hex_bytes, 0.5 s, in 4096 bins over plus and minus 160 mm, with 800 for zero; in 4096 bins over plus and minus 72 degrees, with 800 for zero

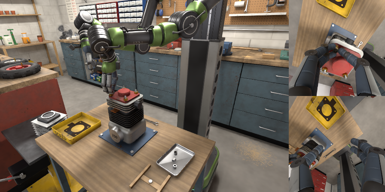R -281 239 833, 0 100 0, -28 0 96, 70, tips 0 -45 145, 12 43 147, -12 43 146. L -159 294 679, -9 100 3, 30 0 95, 4, tips 0 12 145, 12 -12 147, -12 -8 146. Base. Camera 549, -2 44 90, 100 4 0

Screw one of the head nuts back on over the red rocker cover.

80080080080080080070F8008008008008008008008008008267FD8048727BF1F7D698008528048007BF801800786802800800800
